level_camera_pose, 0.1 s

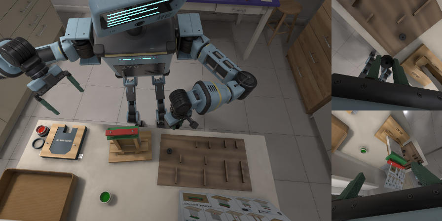R -355 586 389, 47 83 -30, 53 1 85, 110. L 62 787 384, 0 100 1, -86 1 -51, 27. Base. Camera 973, 1 86 51, 100 -1 0
R411647347547583470553501585110 L516697346500600501414501449027 B500500500

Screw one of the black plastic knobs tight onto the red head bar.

L508683346500600501435501424020
